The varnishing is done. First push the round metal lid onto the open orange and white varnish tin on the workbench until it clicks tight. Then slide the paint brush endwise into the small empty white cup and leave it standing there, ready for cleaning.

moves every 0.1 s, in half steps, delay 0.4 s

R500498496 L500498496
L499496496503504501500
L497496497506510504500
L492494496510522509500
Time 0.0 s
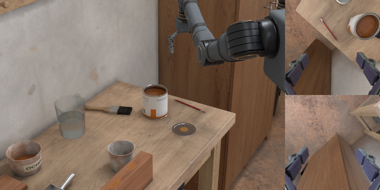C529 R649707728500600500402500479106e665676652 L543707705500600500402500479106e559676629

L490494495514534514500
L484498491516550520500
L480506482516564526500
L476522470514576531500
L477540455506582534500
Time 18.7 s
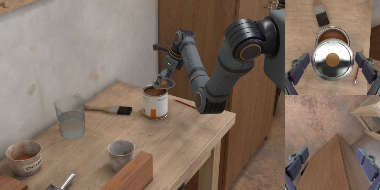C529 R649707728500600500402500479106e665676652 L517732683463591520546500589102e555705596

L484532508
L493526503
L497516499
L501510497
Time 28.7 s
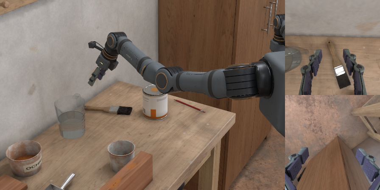C529 R649743728500600500402500479106e665710652 L448734695455586526550500587052e523695616

R501560497e499556503 L505558496e501556504
R503560497e499556503 L503558497e501554504
R503558497e499556503 L503556497e501554504
R503552497e500554504 L503550497e501552504
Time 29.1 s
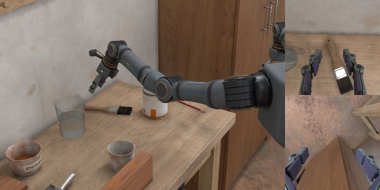C529 R649753728500600500402500479106e665719652 L448743695455586526550500587052e523704616

R503542497e498548505 L503540497e502548506
R501530497e498534505 L505528496e501534504
hold
hold
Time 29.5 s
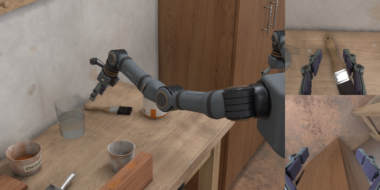C529 R649762728500600500402500479106e665729652 L448752695455586526550500587052e523714616

hold
hold
L503500497
hold
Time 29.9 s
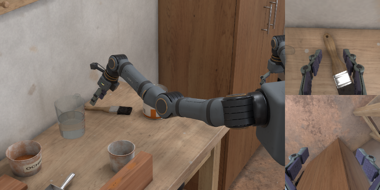C529 R649767728500600500402500479106e665735652 L448757695455586526550500587052e523721617

hold
L503502497
L502506499500502500500
L502518499
L501526502500504500500
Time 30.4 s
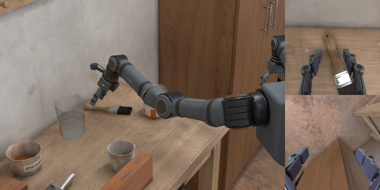C529 R649767728500600500402500479106e665736652 L448757695456586526550500587052e523721617

L500534500
L500536500
L502534499
L504528499
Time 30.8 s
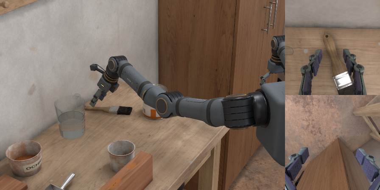C529 R649767728500600500402500479106e665736652 L448759696456586526551500586052e523720617

L503518497
L505510496
L504504494
hold
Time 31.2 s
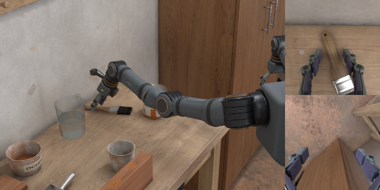C529 R649767728500600500402500479106e665736652 L448765696456586526552500586052e524720617

hold
hold
hold
L503498497501500502460
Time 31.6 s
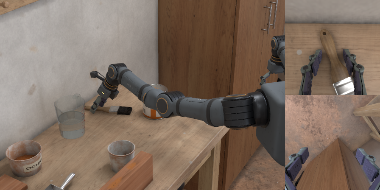C529 R649767728500600500402500479106e665736652 L448767696456586526552500586052e524721617

L503498497501500502460
L503498497501500502490
L504498494500500500460
L504500494500500500463
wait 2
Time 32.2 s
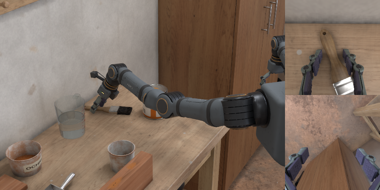C529 R649767728500600500402500479106e665736652 L448767696456586527552500586047e524721617

L503500497
hold
hold
hold
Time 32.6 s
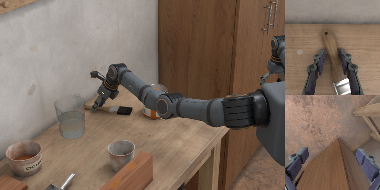C529 R649767728500600500402500479106e665736652 L448767696456585527552500586031e524722617

hold
R502496499 L503498497
R502490499e499488503 L503492497e502484506
R502480499e499478503 L503482497e502474506
R501468497e501466502 L503468497e502460506
R503456497e501454502 L505452496e501450504
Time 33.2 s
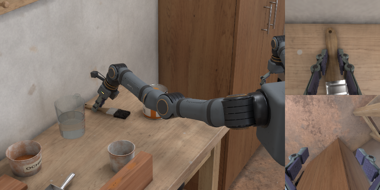C529 R649767728500600500402500479106e665736652 L448767696455585527552500586024e524722617

R505446496e499444503 L505440496e501440504
R503434497e500436504 L504430494e501436504
R503430497e498432505 L505428496e500432504
R501430497e498430505 L505428496e500432504
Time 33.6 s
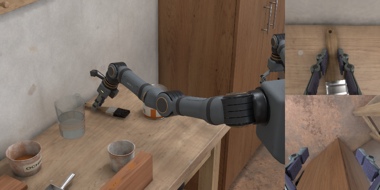C529 R649764728500600500402500479106e665734652 L447765696456586527552500586024e524720617

R501432497e500432504 L505428496e501430504
R503434497e500432504 L505430496e501432504
R503438497e499434503 L505436496e501432504
R503438497e499434503 L505438496e501432504
